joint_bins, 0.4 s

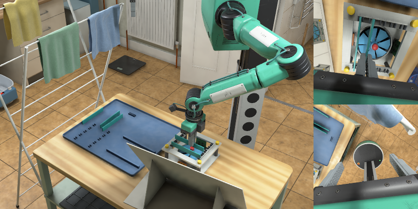R joints 108 25 -86 105 -72 97 -98, 500 -39 1297, 0 0 -100, 0 -100 0, 110. L joints 74 109 -106 121 78 -61 -26, 279 576 973, 0 0 -100, -64 -76 0, 3. Torso joints 781. Base. Camera 503 1781 2018, -5 -82 -58, -100 6 1

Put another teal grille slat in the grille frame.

128 128 128 128 128 128 128 255 126 126 125 126 126 132 129 0 128 128 128 128
